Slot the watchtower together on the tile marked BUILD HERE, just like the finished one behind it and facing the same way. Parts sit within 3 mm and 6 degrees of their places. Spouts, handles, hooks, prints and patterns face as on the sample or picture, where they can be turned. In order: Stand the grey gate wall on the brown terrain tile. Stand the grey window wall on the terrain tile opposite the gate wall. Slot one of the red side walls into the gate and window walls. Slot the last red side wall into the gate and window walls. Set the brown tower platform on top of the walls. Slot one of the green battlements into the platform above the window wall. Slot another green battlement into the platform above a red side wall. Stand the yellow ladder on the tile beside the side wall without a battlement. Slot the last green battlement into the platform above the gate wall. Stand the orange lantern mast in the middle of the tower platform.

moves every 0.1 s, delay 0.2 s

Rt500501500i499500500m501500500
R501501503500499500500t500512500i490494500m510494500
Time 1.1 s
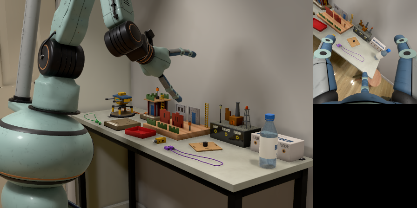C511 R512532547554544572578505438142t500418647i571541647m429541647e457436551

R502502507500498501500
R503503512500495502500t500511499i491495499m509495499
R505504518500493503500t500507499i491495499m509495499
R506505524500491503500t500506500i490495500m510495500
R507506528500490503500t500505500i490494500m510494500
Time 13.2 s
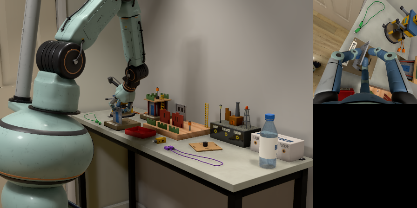C511 R455583689461571559582497557020t500482647i515509647m485509646e465457623

R546486506500501501500
R553496507
R555500507500500501500
R554501506
R555501506
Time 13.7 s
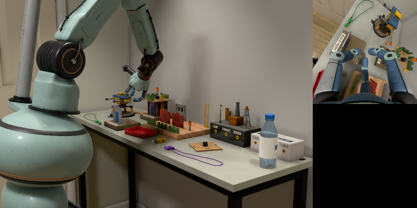C511 R477573692461571559582498557020t500482647i515509647m485509646e472458618

R554501507501501500500
R554501507501501501500
R554500507
R553501507
R550502507
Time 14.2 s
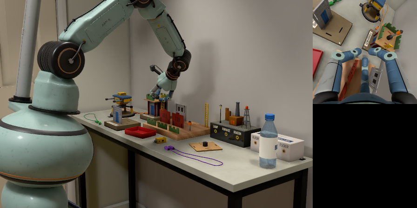C511 R506574695460570559582499557020t500482647i515509647m485509646e485471619

R544504506501501500500
R528508504
R513511501
R503508501
hold
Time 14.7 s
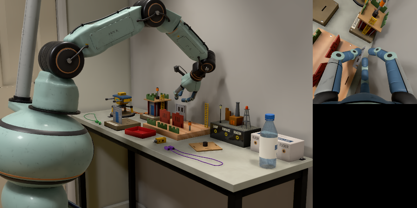C511 R528576698459569560583500556020t500482647i515509647m485509646e494486620

R499500500500500500500
hold
R500501500
R501504501
R501508501
R501513500
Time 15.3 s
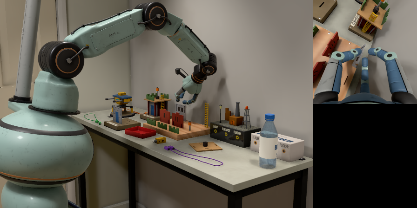C511 R528578698460569560583499556020t500482647i515509647m485509646e494487620

R501517500t500505500i495497500m504498500
R501517501
R501513501t500506500i495497500m504498500
R500507500t500506500i495497500m504497500
Rt500505500i495497500m504497500
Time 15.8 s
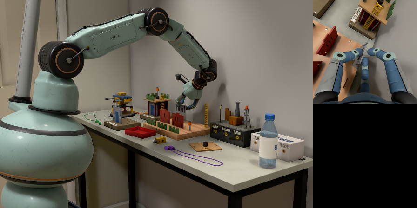C511 R529586698460569560583499556013t500486647i512507647m487508647e496493621

Rt500500499i495497499m504497500
Ri494496499m505497500
Rt500504498i498498498m501499499
Rt500517492i484490488m515491489
Rt500528484i471483474m528484475
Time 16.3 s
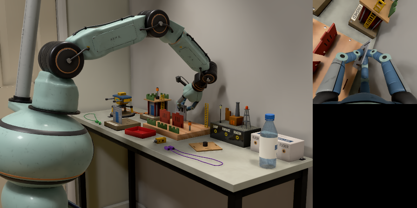C511 R529587698460569560583499556004t500487647i506504647m492504647e496493621

Rt500533476i464478462m535480464
R500499500
R500494499
R499486499i466479464m533480466
R499475499
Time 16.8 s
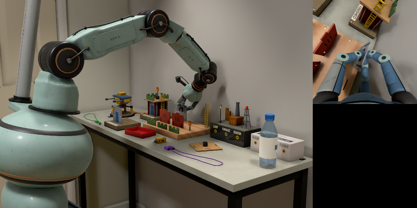C511 R529586698460569560583499556000t500491646i504504645m494504645e496492621

R498466499
R493458499
R485456500
R472466500
R460481499
